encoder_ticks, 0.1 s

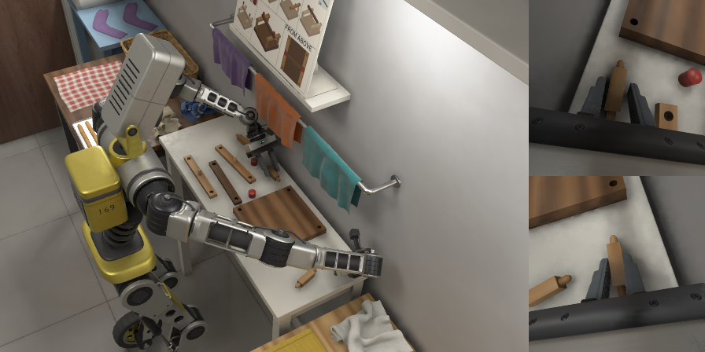R joints 77 45 -115 30 -21 84 -118, 519 -374 20, 3 71 -71, 100 -5 0, 19. L joints 81 31 -109 69 -40 42 -76, 540 62 20, 7 -70 -71, -100 -9 0, 33. Torso joints 433. Base. Camera -246 -1232 1485, 36 61 -70, 87 -49 1
2925,2559,744,2389,1811,2999,705,19,2967,2400,812,2834,1589,2523,1182,33,433,0,0,2048

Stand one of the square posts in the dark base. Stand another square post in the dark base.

2925,2559,744,2389,1810,2999,705,0,2967,2400,812,2834,1589,2523,1182,0,433,0,0,2048
